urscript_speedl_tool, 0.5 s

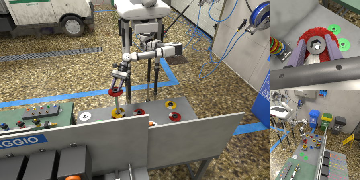R -146 716 864, -35 62 -71, -89 1 45, 42. Base. Camera 1079, -1 65 76, 100 2 0

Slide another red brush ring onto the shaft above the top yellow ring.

speedl(in_tool([-0.051, 0.001, 0.040, 0.01, 0.00, -0.01]), a=5)
rq_move(179)
set_base([0.000, 0.000, 0.000])
